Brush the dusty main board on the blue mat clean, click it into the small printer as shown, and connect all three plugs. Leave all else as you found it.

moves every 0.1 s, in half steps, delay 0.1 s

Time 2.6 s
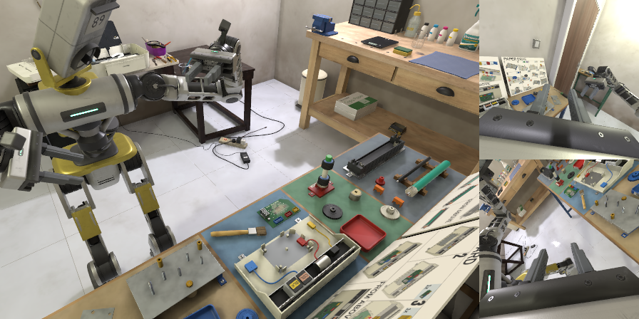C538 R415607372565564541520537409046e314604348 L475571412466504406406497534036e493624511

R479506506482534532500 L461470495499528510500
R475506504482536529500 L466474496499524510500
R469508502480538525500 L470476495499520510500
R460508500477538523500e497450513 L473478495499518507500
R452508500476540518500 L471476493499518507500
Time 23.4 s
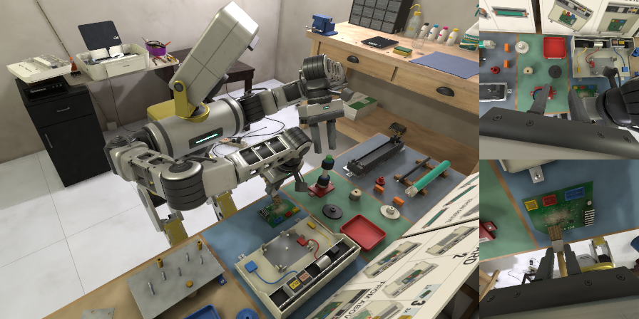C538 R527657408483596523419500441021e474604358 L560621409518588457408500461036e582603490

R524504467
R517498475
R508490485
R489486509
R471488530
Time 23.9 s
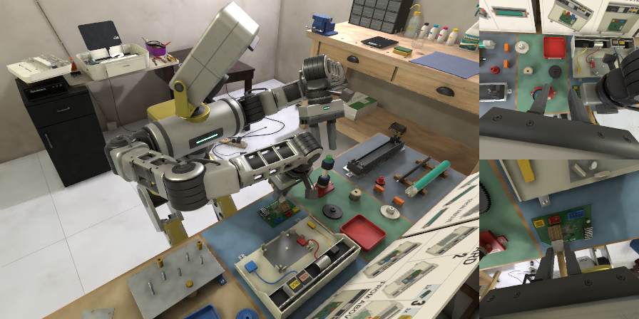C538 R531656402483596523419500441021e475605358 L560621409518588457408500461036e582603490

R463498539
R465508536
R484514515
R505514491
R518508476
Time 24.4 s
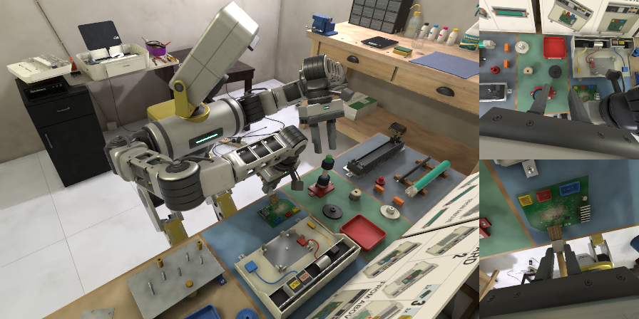C538 R524657409483596523419500441021e473604357 L560621409518588457408500461036e582603490

R521506470
R522506469
R521504470
R517498478
R508490488
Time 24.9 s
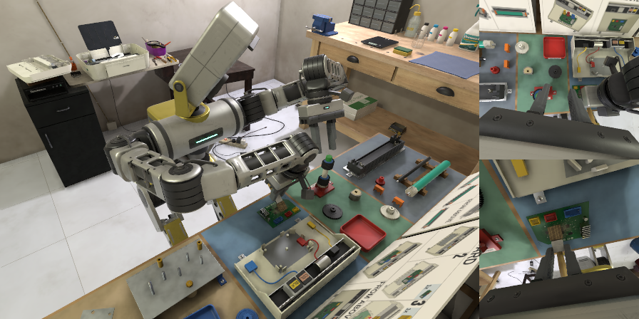C538 R529657402483596523419500441021e474605357 L560621409518588457408500461036e582603490

R488486511
R469488532
R460498542
R461508541
R481514518
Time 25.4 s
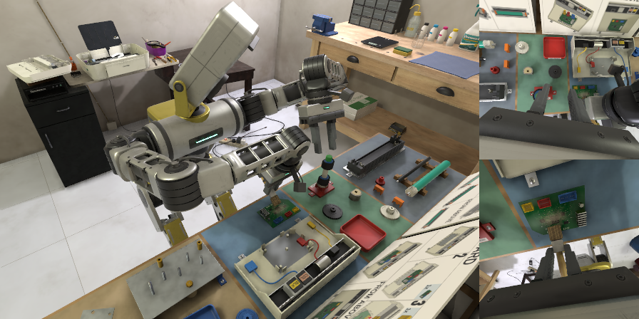C538 R524655407483596523419500441021e472604356 L560621409518588457408500461036e582603490

R504514493
R518510476
R522504472
R524504467
R524504467
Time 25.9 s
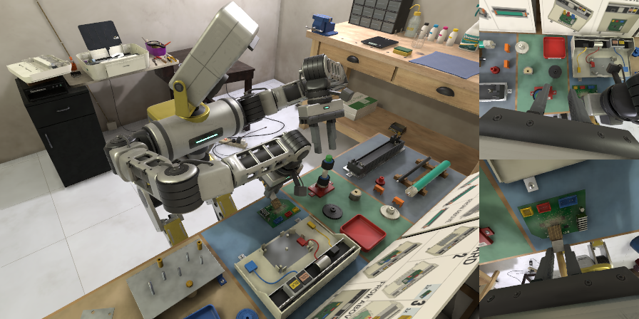C538 R526657404483596523419500441021e472605356 L560621409518588457408500461036e582603490

R518498473
R509490487
R489486509
R471488530
R463498539
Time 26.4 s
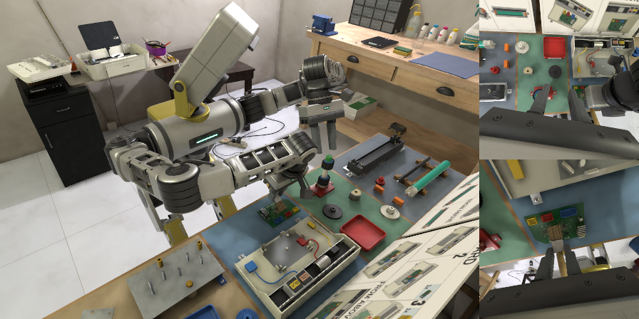C538 R527655402483596523419500441021e472605356 L560621409518588457408500461036e582603490

R465508536
R484514515
R505514491
R520508475
R521504470
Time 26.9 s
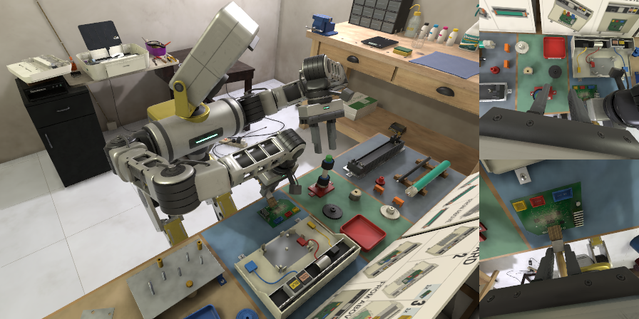C538 R523657406483596523419500441021e471604355 L560621409518588457408500461036e582603490

R522504469
R521504470
R516498479
R506490490
R489484512
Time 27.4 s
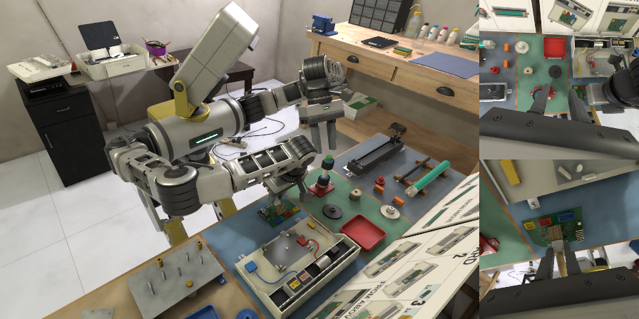C538 R527657399483596523419500441021e472606355 L560621409518588457408500461036e582603490

R472486531
R460498542
R461510541e488490495
R481514518
R504514493
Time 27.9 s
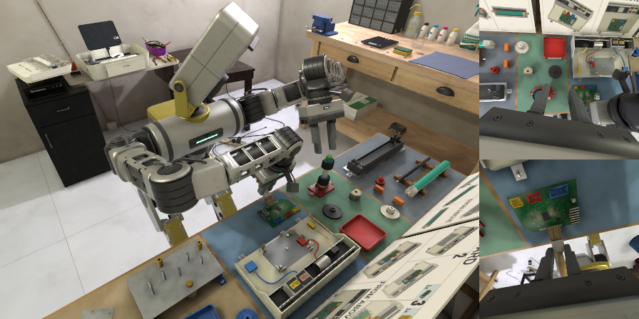C538 R520656407483596523419500441021e469603354 L560621409518588457408500461036e582603490

R517510475
R521504470
R524504467
R524502467
R520496475
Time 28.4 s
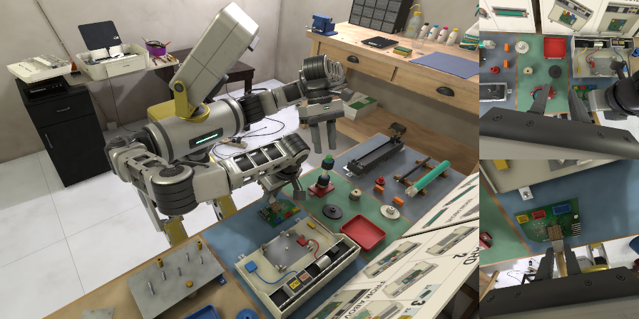C538 R525657401483596523419500441021e470604354 L560621409518588457408500461036e582603490

R510488482
R495474488
R478466489
R459470485
R449480482
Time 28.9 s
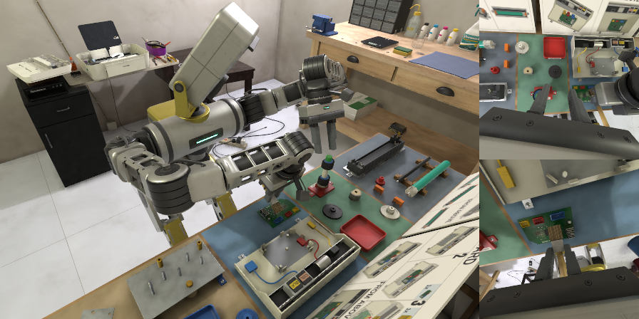C538 R523652396483596523419500441021e468603354 L560621409518588457408500461036e582603490

R464492487
R486498495
hold
hold
hold
R508502518
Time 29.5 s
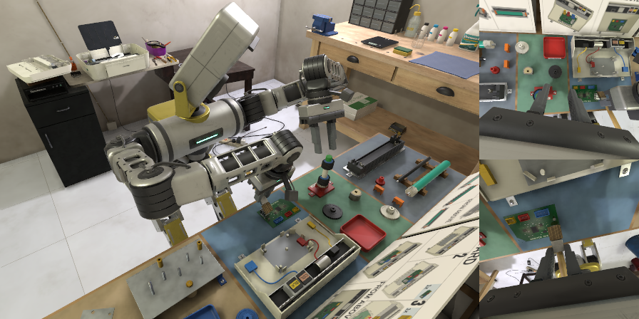C538 R517650394483596523419500441021e462601350 L560621409518588457408500461036e582603490

R517506539
R522512554
R522518557
R519524557
R514526550
